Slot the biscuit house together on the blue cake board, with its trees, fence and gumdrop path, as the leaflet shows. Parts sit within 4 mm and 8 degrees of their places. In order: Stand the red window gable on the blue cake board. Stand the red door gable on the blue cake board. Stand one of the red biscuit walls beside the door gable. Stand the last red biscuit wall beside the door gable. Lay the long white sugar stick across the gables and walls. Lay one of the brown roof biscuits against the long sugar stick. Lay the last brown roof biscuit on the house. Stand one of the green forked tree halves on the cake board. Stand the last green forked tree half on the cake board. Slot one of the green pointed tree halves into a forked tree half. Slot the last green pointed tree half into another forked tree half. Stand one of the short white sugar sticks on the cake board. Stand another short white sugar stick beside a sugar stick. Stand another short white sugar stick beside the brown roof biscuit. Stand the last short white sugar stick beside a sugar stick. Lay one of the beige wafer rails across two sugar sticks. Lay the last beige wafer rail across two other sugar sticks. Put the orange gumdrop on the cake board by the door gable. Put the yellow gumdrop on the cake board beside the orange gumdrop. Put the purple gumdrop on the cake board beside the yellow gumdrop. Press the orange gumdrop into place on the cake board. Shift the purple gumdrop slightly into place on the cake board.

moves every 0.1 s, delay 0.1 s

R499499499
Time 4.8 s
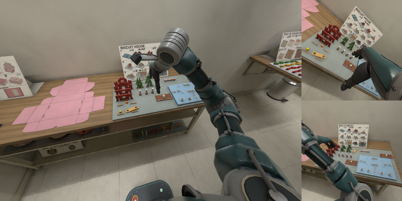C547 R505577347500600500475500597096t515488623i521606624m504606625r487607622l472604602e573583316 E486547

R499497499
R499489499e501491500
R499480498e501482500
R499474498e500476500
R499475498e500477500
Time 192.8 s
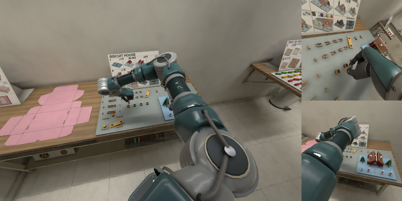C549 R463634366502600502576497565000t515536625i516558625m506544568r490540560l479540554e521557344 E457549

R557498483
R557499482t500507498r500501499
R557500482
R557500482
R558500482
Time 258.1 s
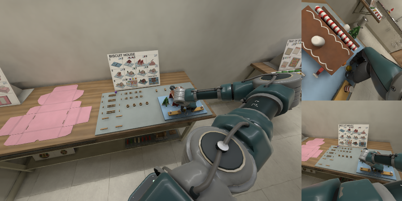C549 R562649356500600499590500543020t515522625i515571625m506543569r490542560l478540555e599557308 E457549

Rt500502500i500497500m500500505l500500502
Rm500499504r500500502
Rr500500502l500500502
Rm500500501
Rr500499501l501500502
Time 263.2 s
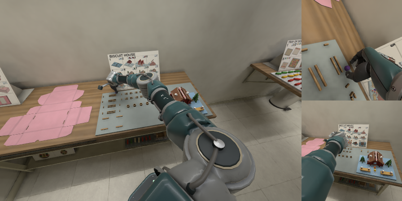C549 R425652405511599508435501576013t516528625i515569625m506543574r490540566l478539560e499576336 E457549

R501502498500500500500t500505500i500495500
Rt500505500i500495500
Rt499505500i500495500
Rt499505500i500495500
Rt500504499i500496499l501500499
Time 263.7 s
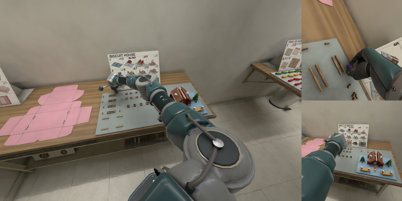C549 R425653405511599508435501576005t515534625i515564626m506543574r490540566l478539560e499577335 E457549

Rt501507497i501493497m500500497r500500497l501501498
Ri501494498l501500497
Rt501510497i501491498m500500497r500500497
Rm500500497r500500497l500500497
Rt501507499i501493499m500500497r500500497
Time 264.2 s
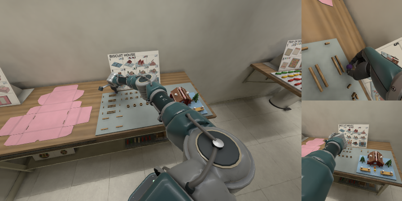C549 R425653405511599508435501576003t515535624i515563625m507543571r490540563l479539557e499577335 E457549

Rm500500497r500501498
R502498496l500501499
hold
hold
hold
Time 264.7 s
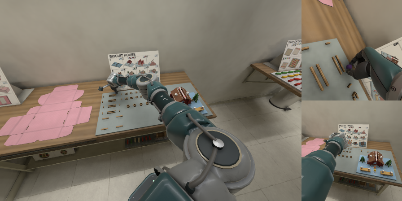C549 R425653404511599508435501576003t515535625i515563626m507543568r490541560l478540555e500577336 E457549

hold
R501491497
R501483497
R504472497500501500500e510482508
R509468494500503500500
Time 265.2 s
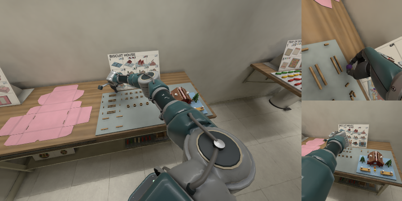C549 R425649404511599508435501576003t515535625i515563626m507543567r490541560l478540554e501575337 E457549

R524468489500508500500
R538474482500512500500
R549481478500515500500
R552487477499517500500i501492498
R553491476499518500500t501508498m500501500r500501499e546490503
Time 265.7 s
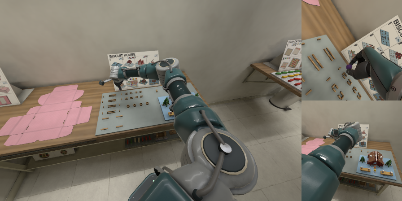C549 R444636397512599506452500588003t515535625i515562626m507543567r490541560l478540554e526562344 E457549

R553491476499518500500t501509497i501491497m500501499l500500499e544490500
R554492476499518499500r500501498e543493497
R555492477499518499500m500500498e541495495
R555494476499518499500l501501499e540495493
R554493476499518499500
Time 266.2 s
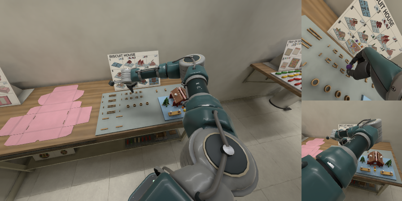C549 R468632387513599503478500598004t515535625i515562626m507544566r490542559l478540554e544559343 E457549

R554492477499518499500
R555492477499518499500
R555493477500518499500
R555493476500518499500
R554493476499518499500
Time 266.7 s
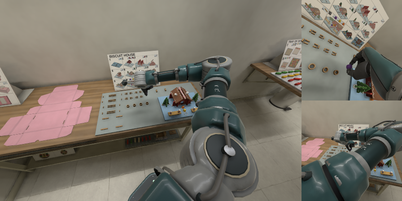C549 R495628376513599499509500600003t515535625i515562626m507544565r490542558l479541553e564558337 E457549

R555492477499518499500
R555492477499518499500
R555492477499518500500
R555493476499518500500
R555493476499518499500
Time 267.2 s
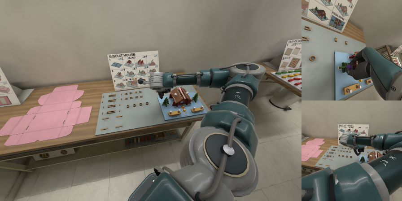C549 R525624364511599494541501591003t515535625i515562626m507544565r490542558l479541553e588558321 E457549

R555493476500518499500e534502462
R554494477500518499500
R554501477500518499500
R553509478499517499500
R545523481499515500500t501507498i501494498m500500501
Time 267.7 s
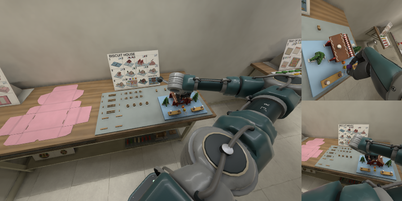C549 R549622354510599491565500576003t515535625i515562626m507544565r490542558l479541553e600557306 E457549

R536534485500512500500t501506499r500500501l500499501
R522539491500507499500m500500502
R512537495500504499500r500499502
R503529498
R501521498t501508498l500500501
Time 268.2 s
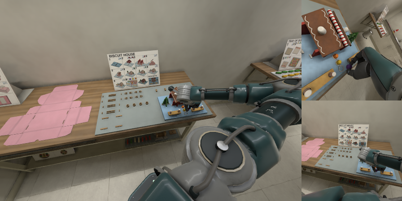C549 R563640349509599489576501565004t515534625i515562625m507544567r490541560l479540554e604554300 E457549

R499511499i501493499
Rt501507498i501494499
hold
Ri501493498
hold
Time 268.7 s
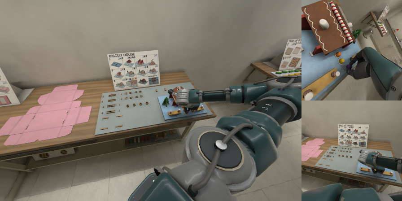C549 R563643349509599489576501565004t516535625i515563626m507544567r490541560l478540555e603554302 E457549

hold
hold
R499500501
hold
hold
hold
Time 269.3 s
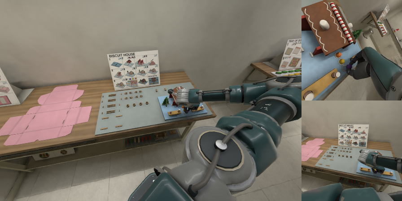C549 R563643349509599489576501565004t516535625i516562626m507544567r490541560l478540555e603555302 E457549

R498500499
R498502499
R498505499
R498506499
R498506499
R499505499
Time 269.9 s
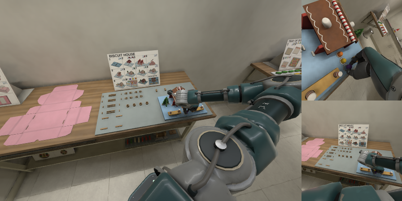C549 R562645349509599489576501565004t516535625i516562626m507544567r490541560l478540555e602555304 E457549

R499504499
R499504499
R499504499
R500505499
R500504499
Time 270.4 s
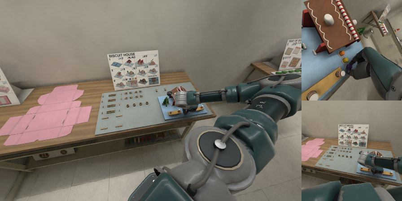C549 R562647349509599489576501565004t516535625i516562626m507544567r490541560l478540555e601555305 E457549

hold
hold
Rt501504499i500496499
Rt500501500i500499500
Rt500499500i500501500
Rt500498500i500501500
